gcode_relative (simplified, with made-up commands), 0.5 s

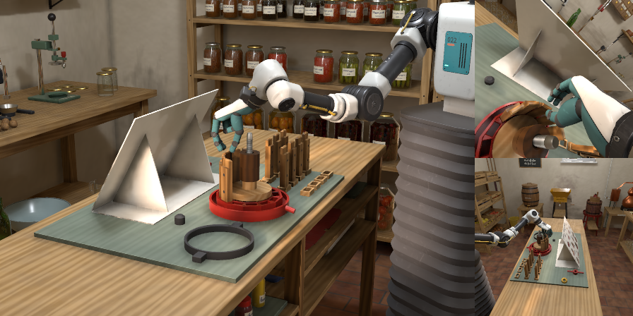R 649 -251 171, 3 -5 -100, 49 -87 5, 15, tips 15 31 124, 24 61 125, 6 61 125, -10 41 57, -22 41 52. Base. Camera 1549 1129 639, -54 -79 -29, -83 56 0

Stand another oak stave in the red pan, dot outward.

G91 G1 X-63.2 Y-79.7 Z22.2 A-2.1 B-4.1 C7.5 S15.8
M100 (thumb) -0.1 1.1 0.2
M100 (index) 0.0 -1.3 0.4
M100 (ring) -0.1 0.0 5.2
M100 (little) 0.8 -2.1 5.8
